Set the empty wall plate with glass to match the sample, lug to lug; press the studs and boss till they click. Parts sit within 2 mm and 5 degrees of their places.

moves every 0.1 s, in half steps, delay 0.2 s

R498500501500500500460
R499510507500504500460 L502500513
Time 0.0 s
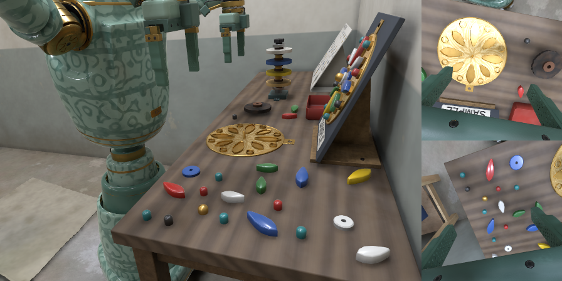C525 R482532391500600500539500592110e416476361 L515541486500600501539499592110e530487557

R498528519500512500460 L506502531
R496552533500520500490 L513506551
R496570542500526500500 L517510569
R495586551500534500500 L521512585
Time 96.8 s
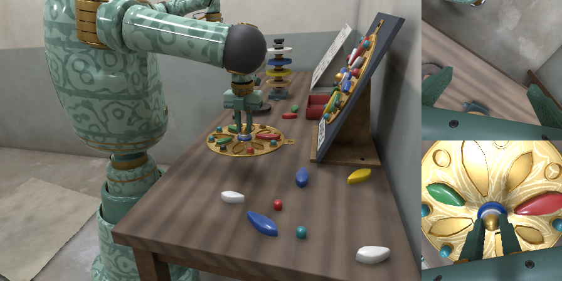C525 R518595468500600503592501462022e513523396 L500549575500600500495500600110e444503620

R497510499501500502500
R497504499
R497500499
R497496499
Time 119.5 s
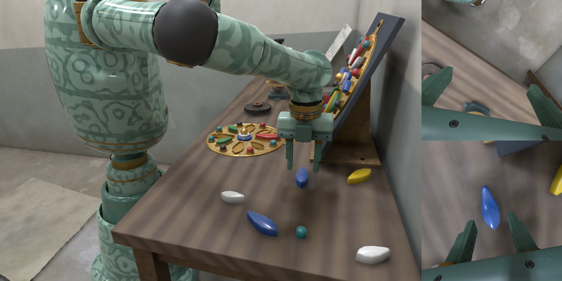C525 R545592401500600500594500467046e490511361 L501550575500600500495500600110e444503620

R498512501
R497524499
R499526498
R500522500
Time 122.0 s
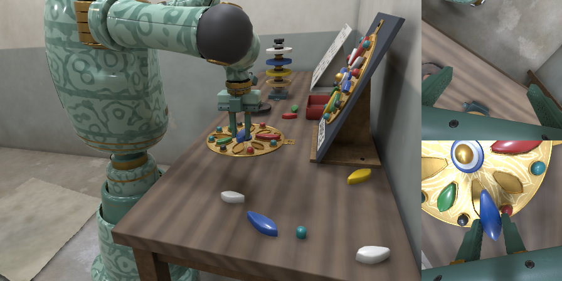C525 R513590446500600500594500467028e504515377 L501550575500600500495500600110e444503620

hold
hold
hold
R500500500
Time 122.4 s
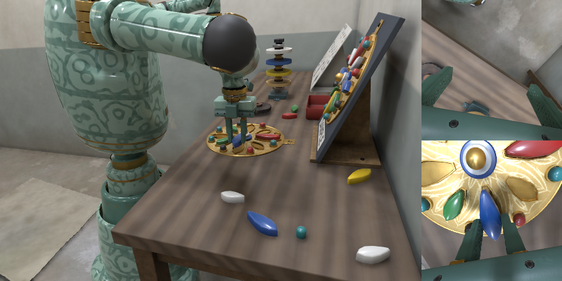C525 R511594448500600500595500468028e505518379 L501550575500600500495500600110e444503620

R500506500
R500510500
R500510500
R500510500
R500510500
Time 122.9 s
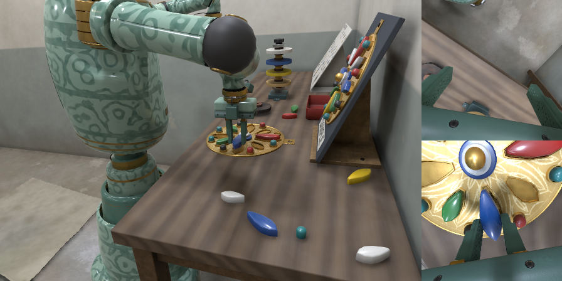C525 R511595448500600500595500467028e505519379 L501550575500600500495500600110e444503620

R500508500
R500508500
R500506500
R497504499
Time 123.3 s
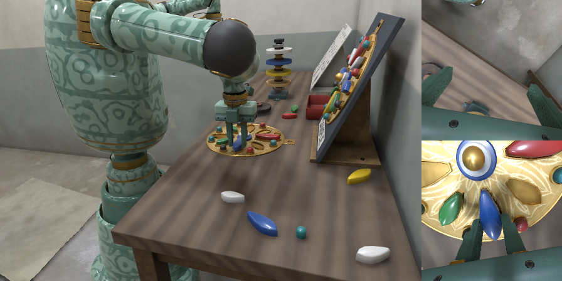C525 R511597448500600500595500468028e505520380 L501550575500600500495500600110e444503620

hold
hold
R500498500
hold
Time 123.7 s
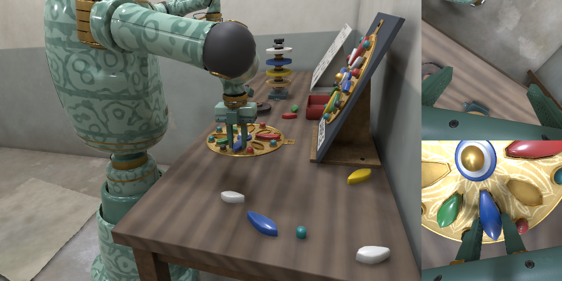C525 R511598448500600500595500468028e505521380 L501550575500600500495500600110e444503620

hold
hold
R500500500500500500510
R500500500500500500508
hold
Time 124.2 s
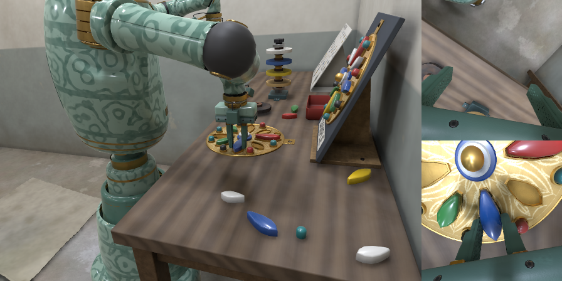C525 R511598448500600500595500468028e505521380 L501550575500600500495500600110e444503620

hold
R497494499
R496476497
R501458488
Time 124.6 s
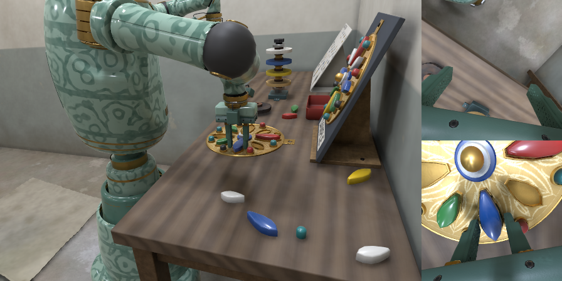C525 R511598448500600500595500468036e505521380 L501550575500600500495500600110e444503620

R509454463
R515460433
R518474407
R521488390
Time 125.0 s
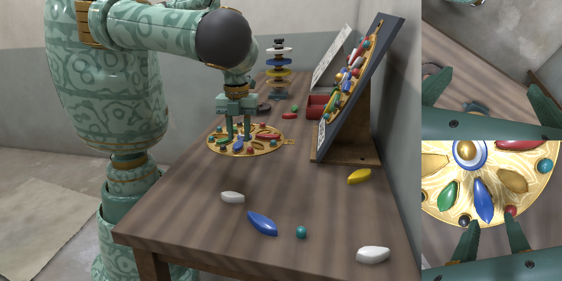C525 R513590443500600500595500468036e503516375 L501550575500600500495500600110e444503620

R525496384
R525500384
R525500384
R525498384
